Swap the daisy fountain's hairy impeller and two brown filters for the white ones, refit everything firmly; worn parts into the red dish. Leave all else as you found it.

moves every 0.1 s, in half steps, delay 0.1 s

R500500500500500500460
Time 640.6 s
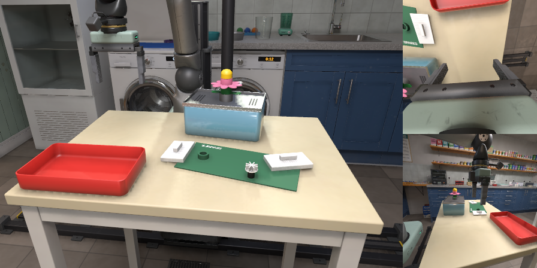C524 R443550447500600500401500514110e476481531

R509492502500500500460
R524480504500502500460
R550474509500502500481
R576474512500504500500
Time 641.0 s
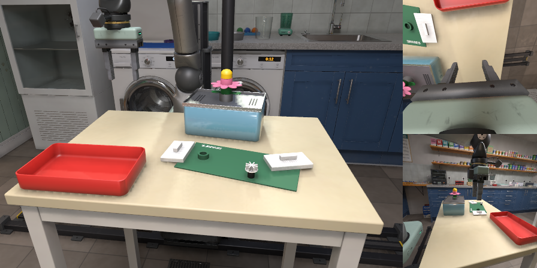C524 R447547448500600500401500515051e477480532

R592478516
R596482517500504500500
R596484517502504499500
R596486517502504499500
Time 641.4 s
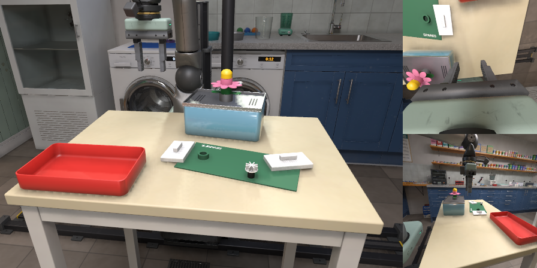C524 R467542451499600500402500518051e482478540

R595486515499504498500
R595486515499504498500
R596486517500506500500
R596486517
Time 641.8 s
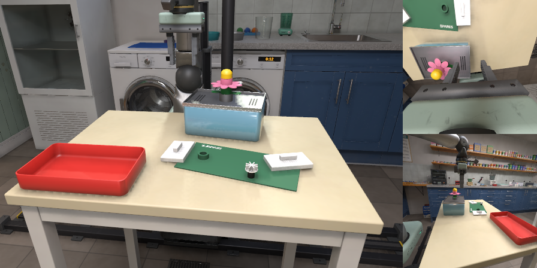C524 R488539455500600500402500522051e485478545

R596484517500504500500
R595486515501504498500
R583488515501504498500
R563490510
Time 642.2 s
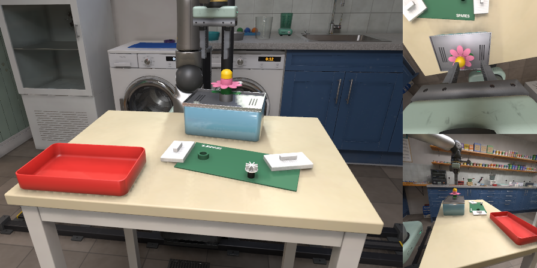C524 R509536459500600500403500525051e487477546

R539494506500502500500
R515498502
hold
R500500500
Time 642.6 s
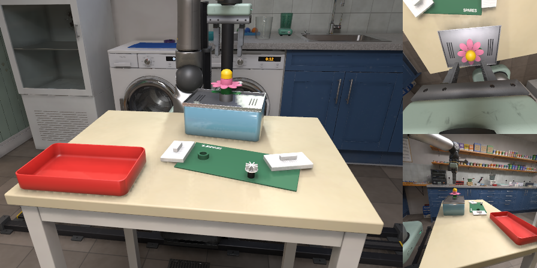C524 R516535460500600500404500526051e488478546

hold
R498518499
R495548495500502500500
R495564497
R498564499
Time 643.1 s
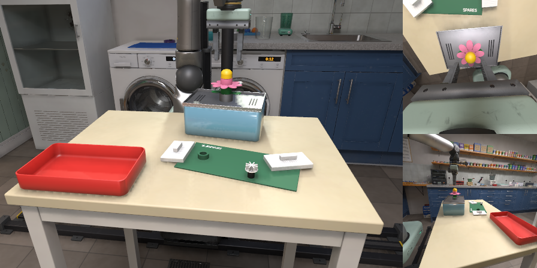C524 R516540459500600500404500527051e488478545

R498544501
R500518500
R500502500
R500500500500500500460
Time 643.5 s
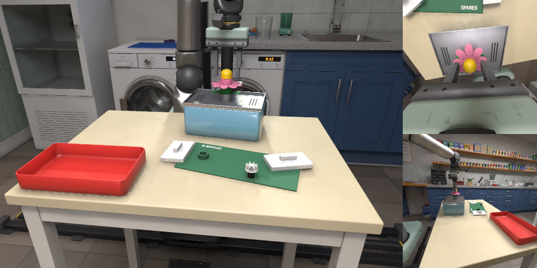C524 R516549459500600500404500527051e488478544

R500500500500500500460
R500500500500500500460
R500500500500500500490
R500500500500500500490
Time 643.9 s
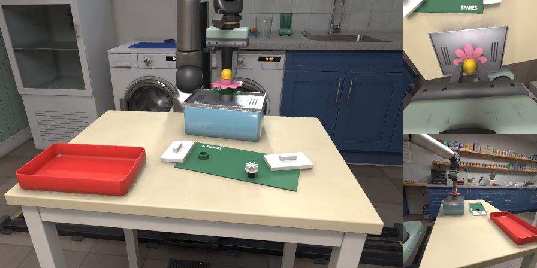C524 R516549459500600500404500527031e488478544

R500494500500500500490
R500486500
R500486500
hold
R500498500
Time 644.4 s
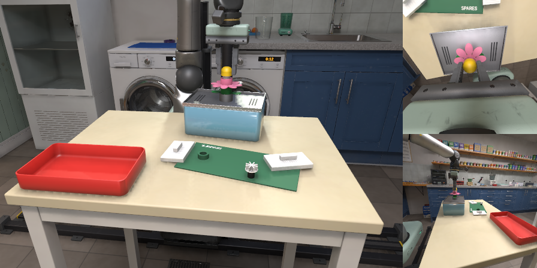C524 R516547459500600500404500527031e488478545

hold
hold
R501488498
R503468497
R513464486500498500500
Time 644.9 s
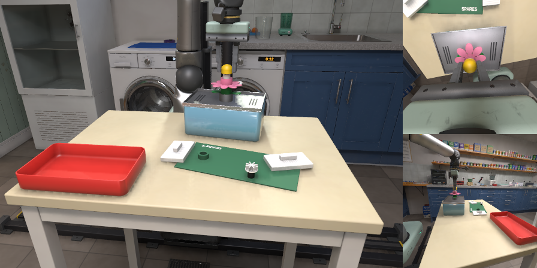C524 R516545459500600500404500527031e488478545

R526472468500496500500
R540498450500496500500
R552524438500496500500
R554542431500496500500
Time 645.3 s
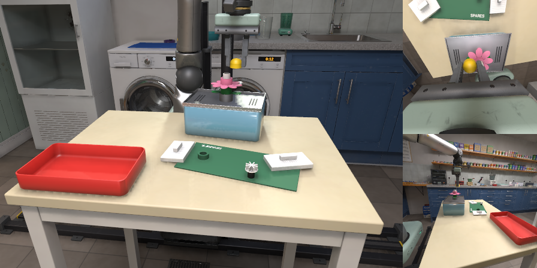C524 R521541453500600500403500525031e489479537

R554550433499494498500
R555552435498494499500
R553554436498494501500
R550560439
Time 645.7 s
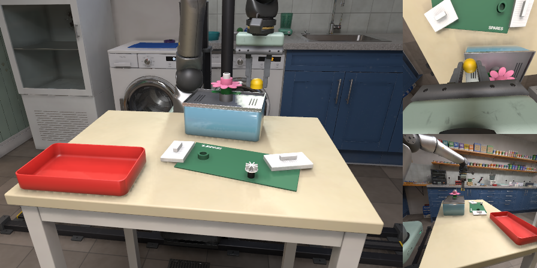C524 R535552436500600500402500521031e494485518

R545568444499496498500
R535578455499494498500
R526586466498494501500
R517590479498494501500
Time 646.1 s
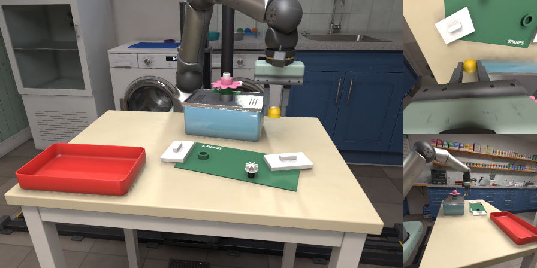C524 R544569425500600501401500517031e499494503

R511594489
R503578497499498498500
R500554500
R500528500
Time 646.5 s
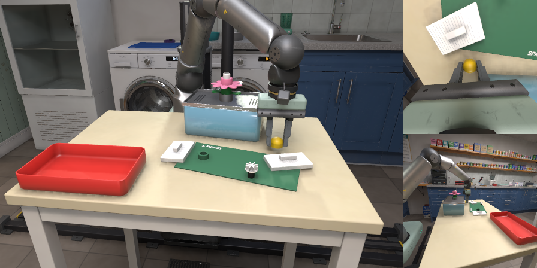C524 R546587422500600500401500514031e502499496

hold
R500500500
hold
R498500501500500500517
hold
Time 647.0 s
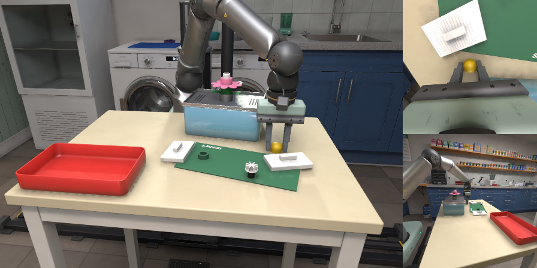C524 R546589422500600500401500514031e502500496

R500500500
R500486500
R500462500
R499434502
